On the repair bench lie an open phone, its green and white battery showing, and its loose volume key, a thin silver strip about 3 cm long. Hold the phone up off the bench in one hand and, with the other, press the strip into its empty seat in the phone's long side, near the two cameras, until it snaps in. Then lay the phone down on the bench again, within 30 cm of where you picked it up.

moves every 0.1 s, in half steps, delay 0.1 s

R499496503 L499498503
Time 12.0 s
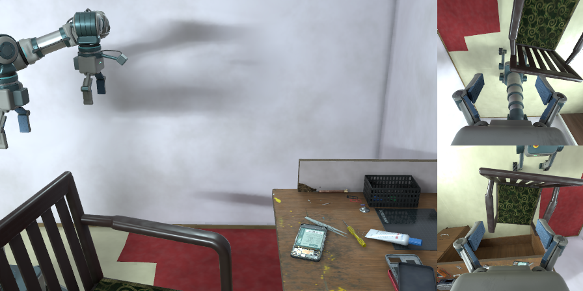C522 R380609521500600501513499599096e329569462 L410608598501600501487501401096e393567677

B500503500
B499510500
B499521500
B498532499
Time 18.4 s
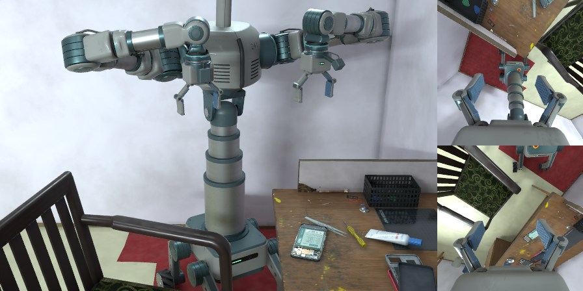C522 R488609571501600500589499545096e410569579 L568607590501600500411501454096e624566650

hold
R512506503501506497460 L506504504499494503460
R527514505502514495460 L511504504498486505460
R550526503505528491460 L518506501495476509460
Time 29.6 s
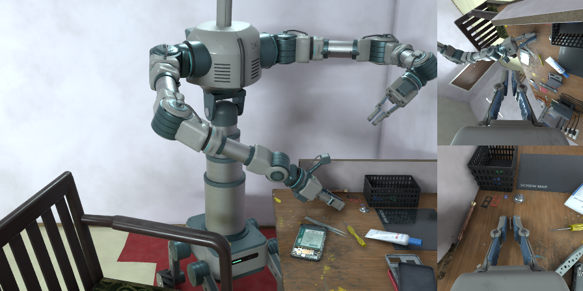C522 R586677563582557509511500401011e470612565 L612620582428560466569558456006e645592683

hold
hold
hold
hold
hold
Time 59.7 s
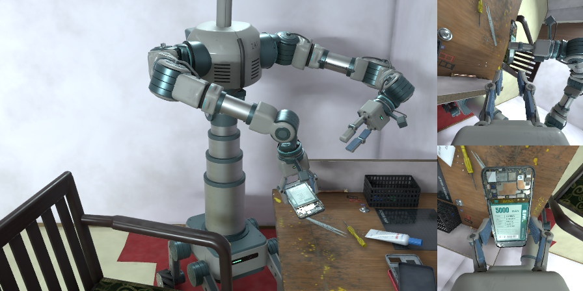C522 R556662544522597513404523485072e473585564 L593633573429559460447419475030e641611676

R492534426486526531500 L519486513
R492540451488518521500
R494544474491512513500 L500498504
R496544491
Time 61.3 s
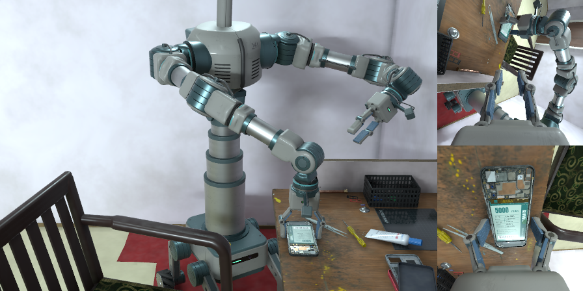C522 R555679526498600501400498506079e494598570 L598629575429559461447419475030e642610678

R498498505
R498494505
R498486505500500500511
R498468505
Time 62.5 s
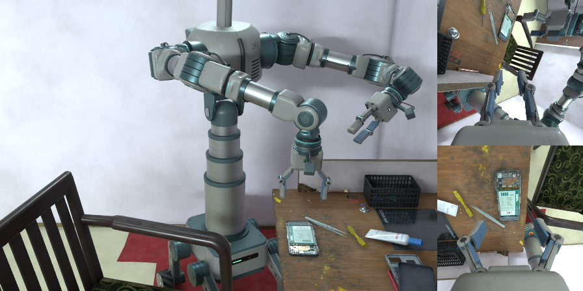C522 R555650526498600501400498505090e490580569 L598629575429559461447419475030e642610679

hold
hold
hold
hold
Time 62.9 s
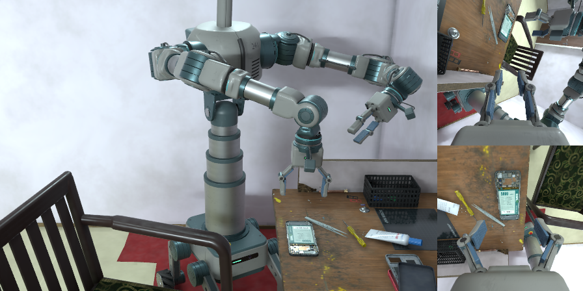C522 R555649525498600501400498505090e490580569 L598629575429559461447419475030e642610678

hold
hold
R498500505
hold
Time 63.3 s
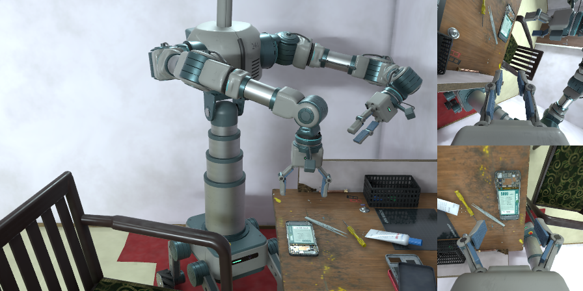C522 R555649525498600501400498505090e490580569 L598629575429559461447419475030e642610678

R498500505
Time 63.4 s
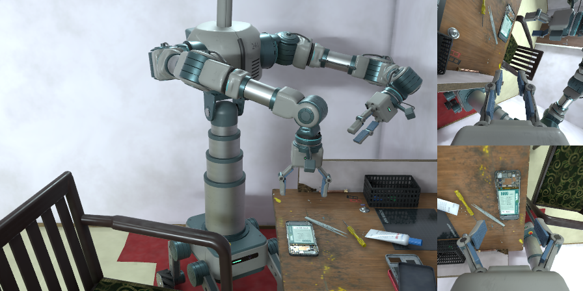C522 R555649525498600501400498505090e490580569 L598629575429559461447419475030e642610678

hold
hold
hold
hold
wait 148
done
